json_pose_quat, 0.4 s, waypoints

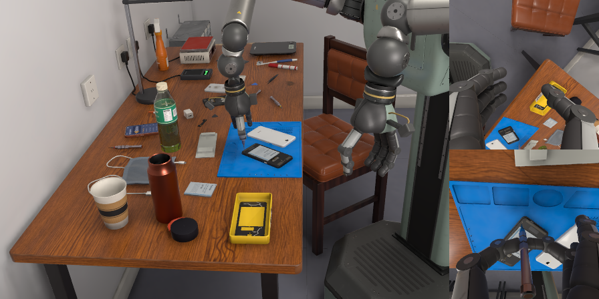R 506 -217 68, -8 3 -100, -43 -90 1, 5, tips 0 -13 129, 23 81 144, 0 10 131, -23 81 144. L 472 291 216, 18 0 -98, 98 -2 18, 52, tips 0 36 145, 23 -34 146, 0 -34 146, -23 -34 146. Base. Camera 1056 971 770, -33 -80 -49, -90 42 -8
{"right": {"position": [0.506, -0.217, 0.068], "rotation": [0.007, -0.975, 0.219, 0.045], "gripper": 0.005, "thumb": [0.000, -0.013, 0.129], "index": [0.023, 0.081, 0.144], "middle": [0.000, 0.010, 0.131], "ring": [-0.023, 0.081, 0.144]}, "left": {"position": [0.472, 0.291, 0.216], "rotation": [0.063, 0.709, 0.699, 0.067], "gripper": 0.052, "thumb": [0.000, 0.036, 0.145], "index": [0.023, -0.034, 0.146], "middle": [0.000, -0.034, 0.146], "ring": [-0.023, -0.034, 0.146]}, "base": [0.000, 0.000, 0.000]}

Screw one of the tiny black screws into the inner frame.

{"right": {"position": [0.510, -0.218, 0.068], "rotation": [-0.014, -0.972, -0.228, 0.045], "gripper": 0.000, "thumb": [0.000, 0.008, 0.113], "index": [0.023, 0.082, 0.144], "middle": [0.000, -0.023, 0.098], "ring": [-0.023, 0.082, 0.144]}, "left": {"middle": [0.000, -0.034, 0.147], "ring": [-0.023, -0.034, 0.147]}}
